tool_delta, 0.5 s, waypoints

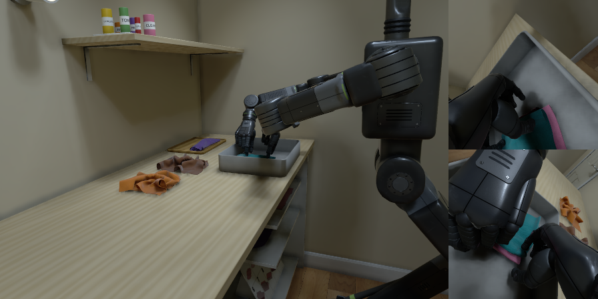R 101 352 1393, 1 100 -1, -38 0 -92, 25, tips 15 19 124, 15 75 125, 6 44 74, -10 40 65, -22 39 60. L 189 353 1358, -19 98 8, -38 0 -93, 25, tips 15 -19 124, 15 -74 125, 7 -44 74, -10 -40 65, -21 -39 59. Base. Camera 1191, 0 24 97, 100 2 0

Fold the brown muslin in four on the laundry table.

R500491450500500500499t500500500i500499500m500500500r500500500l500500500 L489491452500500500499t500500500i500500500m500500499r500500501l500500500 B500500500
